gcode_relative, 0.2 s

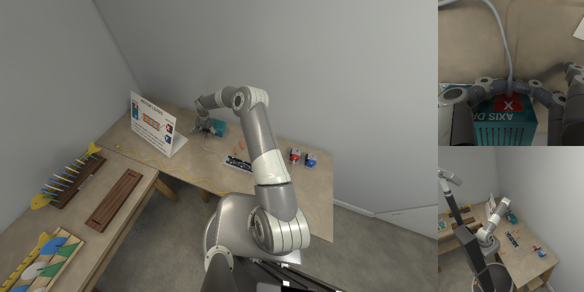R 629 361 831, 0 4 -100, 22 97 3, 5, tips 0 -17 158, 30 97 176, 0 12 160, -30 95 177. Base. Camera 6 167 1693, 52 8 -85, 15 -99 0

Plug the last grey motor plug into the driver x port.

G91 G1 X-0.8 Y0.4 Z0.1 A0.0 B0.0 C0.0 S0.0
